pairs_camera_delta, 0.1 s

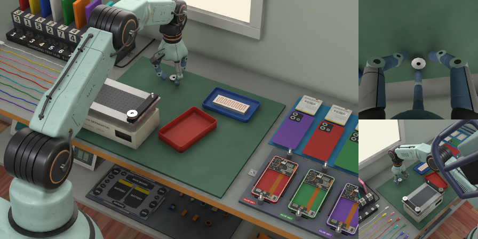R -18 -141 1963, 2 75 66, -35 -62 70, 46, tips 0 -31 147, 27 15 147, -27 16 147. Base. Camera 1222, -2 -75 -66

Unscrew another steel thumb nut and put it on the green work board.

position x=-3 y=-14 z=-24 rotation rx=+0.1 ry=+2.6 rz=+2.3 grip=-11 thumb thumb_x=+0 thumb_y=+6 thumb_z=-1 index index_x=-8 index_y=-4 index_z=-2 middle middle_x=+8 middle_y=-5 middle_z=-2
